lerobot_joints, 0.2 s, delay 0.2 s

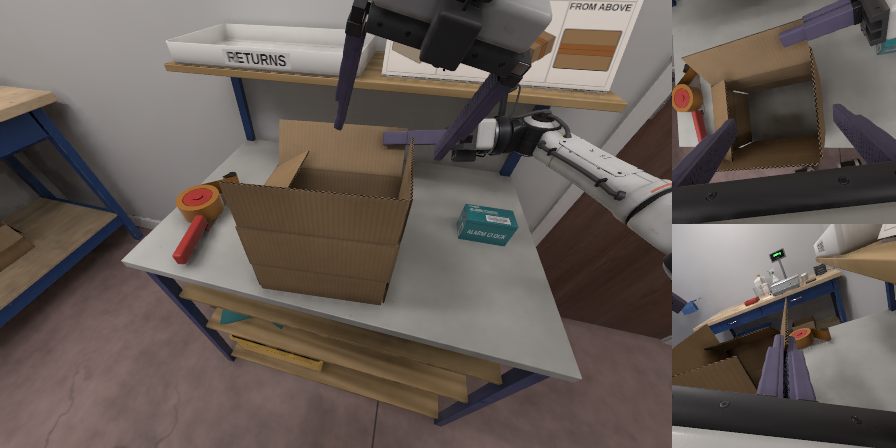R joints 75 33 -71 50 -21 71 -59, 623 -75 1052, 6 99 -8, 86 -9 -50, 3. L joints 128 -6 -96 69 105 -99 63, 476 -53 1137, 36 17 -92, -12 -97 -23, 128. Torso joints 324. Base. Head 3 46. Camera 150 4 1295, 70 4 -72, 5 -100 0
{"right_j1.pos": 74.8, "right_j2.pos": 32.6, "right_j3.pos": -71.5, "right_j4.pos": 49.9, "right_j5.pos": -21.1, "right_j6.pos": 71.4, "right_j7.pos": -58.7, "right_grip.pos": 2, "left_j1.pos": 128.1, "left_j2.pos": -6.2, "left_j3.pos": -95.5, "left_j4.pos": 69.3, "left_j5.pos": 105.5, "left_j6.pos": -98.5, "left_j7.pos": 63.1, "left_grip.pos": 100, "t1.pos": 324.2, "forward.pos": 0.0, "left.pos": 0.0, "turn_left.pos": 0.0, "pan.pos": 2.9, "tilt.pos": 45.7}

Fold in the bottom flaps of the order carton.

{"right_j1.pos": 74.9, "right_j2.pos": 32.7, "right_j3.pos": -71.6, "right_j4.pos": 50.2, "right_j5.pos": -21.3, "right_j6.pos": 71.1, "right_j7.pos": -58.5, "right_grip.pos": 0, "left_j1.pos": 126.3, "left_j2.pos": -4.8, "left_j3.pos": -98.3, "left_j4.pos": 74.7, "left_j5.pos": 104.8, "left_j6.pos": -94.6, "left_j7.pos": 66.8, "left_grip.pos": 100, "t1.pos": 323.3, "forward.pos": 0.0, "left.pos": 0.0, "turn_left.pos": 0.0, "pan.pos": 2.9, "tilt.pos": 45.7}
